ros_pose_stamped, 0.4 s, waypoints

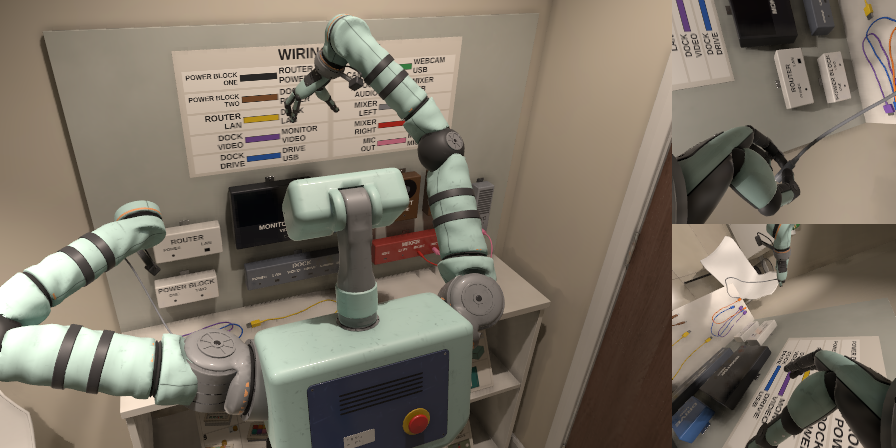R 534 -80 606, 44 -29 -85, 27 94 -19, 81, tips 13 -10 103, 18 89 104, 3 90 105. L 468 384 381, 34 71 -62, -90 43 -1, 0, tips 15 -31 90, 16 -47 91, 5 -38 52. Base. Camera -508 248 921, 82 -30 -48, -34 -94 1
right_pose: {position: {x: 0.5343, y: -0.0805, z: 0.6058}, orientation: {x: 0.110, y: 0.955, z: -0.126, w: 0.246}}
right_gripper: {position: 0.0806}
right_thumb: {thumb_x: 0.0126, thumb_y: -0.0104, thumb_z: 0.1033}
right_index: {index_x: 0.0178, index_y: 0.0890, index_z: 0.1043}
right_middle: {middle_x: 0.0034, middle_y: 0.0896, middle_z: 0.1053}
left_pose: {position: {x: 0.4681, y: 0.3843, z: 0.3809}, orientation: {x: -0.481, y: 0.760, z: 0.230, w: 0.373}}
left_gripper: {position: 0.0000}
left_thumb: {thumb_x: 0.0153, thumb_y: -0.0312, thumb_z: 0.0897}
left_index: {index_x: 0.0155, index_y: -0.0468, index_z: 0.0912}
left_middle: {middle_x: 0.0055, middle_y: -0.0377, middle_z: 0.0522}
base: {forward: 0.0000, left: 0.0000, turn_left: 0.000}

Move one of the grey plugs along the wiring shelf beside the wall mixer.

right_pose: {position: {x: 0.5344, y: -0.0806, z: 0.6058}, orientation: {x: 0.110, y: 0.955, z: -0.125, w: 0.246}}
right_thumb: {thumb_x: 0.0126, thumb_y: -0.0103, thumb_z: 0.1033}
left_pose: {position: {x: 0.5008, y: 0.3917, z: 0.5394}, orientation: {x: -0.327, y: 0.775, z: 0.208, w: 0.500}}
left_gripper: {position: 0.0001}
left_thumb: {thumb_x: 0.0179, thumb_y: -0.0479, thumb_z: 0.0798}
left_index: {index_x: 0.0195, index_y: -0.0309, index_z: 0.0793}
left_middle: {middle_x: 0.0055, middle_y: -0.0377, middle_z: 0.0521}
base: {forward: 0.0000, left: 0.0002, turn_left: 0.000}
